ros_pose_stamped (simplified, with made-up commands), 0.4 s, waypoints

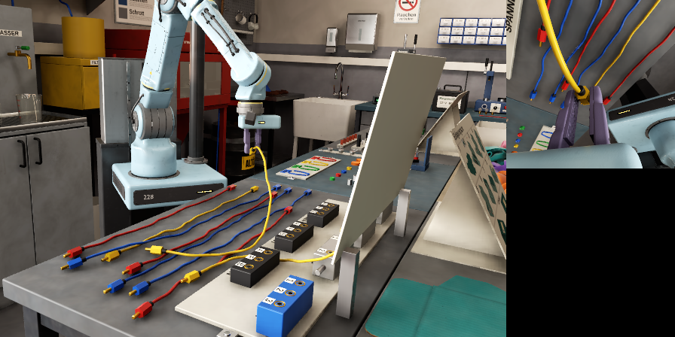R 464 151 157, 7 -1 -100, -21 -98 -1, 15. Camera 1506 -349 393, -87 43 -24, 43 90 4
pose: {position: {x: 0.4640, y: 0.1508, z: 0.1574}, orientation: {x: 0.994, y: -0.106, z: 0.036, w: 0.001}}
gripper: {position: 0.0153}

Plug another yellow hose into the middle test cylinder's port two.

pose: {position: {x: 0.5679, y: 0.2248, z: 0.2239}, orientation: {x: 0.956, y: -0.116, z: 0.266, w: 0.030}}
gripper: {position: 0.0005}
